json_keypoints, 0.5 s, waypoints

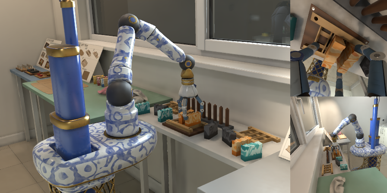R 445 15 74, -1 -3 -100, -1 -100 3, 98, tips 0 -62 147, 45 29 147, -46 30 147. Base. Camera -615 -1195 627, 53 80 -27, 82 -57 -5
{"arm": {"points": [446.5, 19.2, 194.2, 445.6, 74.2, 72.2, 444.9, -43.9, 76.2], "thumb": [0.0, -62.5, 146.6], "index": [45.3, 29.3, 147.1], "middle": [-46.0, 29.7, 147.2]}, "base": [0.0, 0.0, 0.000]}

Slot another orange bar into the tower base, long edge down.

{"arm": {"points": [446.7, 18.8, 193.3, 445.7, 81.3, 71.2, 445.0, -51.7, 75.6], "thumb": [0.0, -65.9, 146.5], "index": [55.7, 33.7, 146.8], "middle": [-54.4, 34.3, 146.9]}}
